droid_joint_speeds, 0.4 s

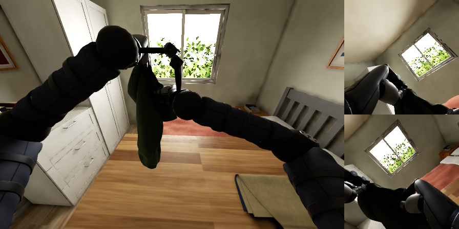R joints 91 18 -68 108 24 -77 148, 593 88 523, 52 83 -22, 85 -53 0, 0, tips 16 40 126, 21 52 126, 8 52 127, -12 47 121, -28 49 109. L joints 103 31 -59 106 25 -92 59, 609 127 632, 78 8 -62, -62 -6 -79, 0, tips 14 -36 122, 21 -46 124, 4 -47 126, -12 -47 122, -27 -48 110. Torso joints 728. Base. Head 3 29. Camera 142 5 666, 88 4 -48, 5 -100 0

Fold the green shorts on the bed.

[0.00, 0.00, 0.00, 0.00, 0.00, 0.00, 0.00, 1.00, 0.000, 0.000, 0.000, 0.000, 0.000, 0.000, 0.000, 0.000, 0.000, 0.000, 0.000, 0.000, 0.000, 0.000, 0.000, 0.00, 0.00, 0.00, 0.00, 0.00, 0.00, 0.00, 1.00, 0.000, 0.000, 0.000, 0.000, 0.000, 0.000, 0.000, 0.000, 0.000, 0.000, 0.000, 0.000, 0.000, 0.000, 0.000, 0.000, 0.000, 0.000, 0.000, 0.00, 0.00]
